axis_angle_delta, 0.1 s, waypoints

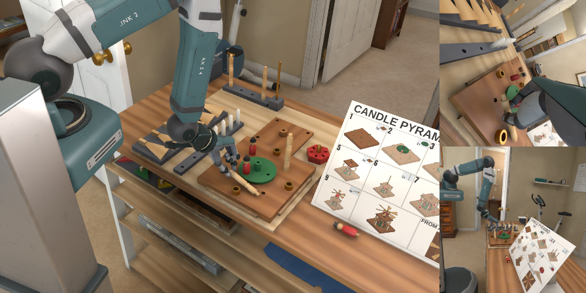R 374 -246 73, -5 -35 -93, 97 -22 3, 4, tips 15 34 124, 16 60 125, 6 44 67. Base. Camera -418 -545 843, 72 30 -63, 38 -92 -1

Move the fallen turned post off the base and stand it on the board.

position: 0.0 0.0 0.0; rotation: 0.53 -0.51 0.68 0.1; gripper: 0.0; thumb: 0.1 0.5 -0.1; index: 0.1 -0.4 -0.1; middle: 0.0 0.0 0.0
base: 0.0 0.0 0.0
